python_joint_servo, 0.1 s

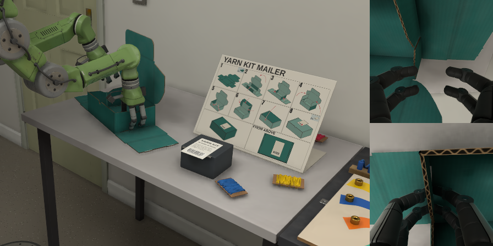R joints -14 8 20 70 142 113 68, 531 -91 19, 10 1 -99, 3 100 1, 0, tips 18 -6 145, 18 8 146, -18 7 144, -18 -6 143. L joints 1 -12 43 77 155 98 59, 571 185 103, 45 -7 -89, 3 100 -7, 43, tips 18 30 131, 18 -29 130, -18 -29 130, -18 30 131. Torso joints 771. Base. Camera -149 -1330 642, 54 74 -40, 82 -57 5
right.servo_j([-0.238, 0.137, 0.353, 1.226, 2.475, 1.976, 1.189])
right.gripper.move(0.000)
right.move_thumb(0.018, -0.006, 0.145)
right.move_index(0.018, 0.008, 0.146)
right.move_middle(-0.018, 0.007, 0.144)
right.move_ring(-0.018, -0.006, 0.143)
left.servo_j([0.014, -0.215, 0.750, 1.348, 2.702, 1.706, 1.026])
left.gripper.move(0.043)
left.move_thumb(0.018, 0.030, 0.131)
left.move_index(0.018, -0.029, 0.130)
left.move_middle(-0.018, -0.029, 0.130)
left.move_ring(-0.018, 0.030, 0.131)
torso.move(0.771)
base.move(0.000, 0.000, 0.000)

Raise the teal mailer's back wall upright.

right.servo_j([-0.238, 0.154, 0.323, 1.193, 2.489, 1.938, 1.207])
right.move_thumb(0.018, 0.006, 0.139)
right.move_index(0.018, -0.001, 0.144)
right.move_middle(-0.018, -0.005, 0.139)
right.move_ring(-0.018, 0.005, 0.139)
left.servo_j([0.138, -0.154, 0.789, 1.229, 2.689, 1.924, 0.822])
left.gripper.move(0.048)
left.move_thumb(0.018, 0.032, 0.132)
left.move_index(0.018, -0.032, 0.130)
left.move_middle(-0.018, -0.031, 0.130)
left.move_ring(-0.018, 0.032, 0.130)
torso.move(0.770)
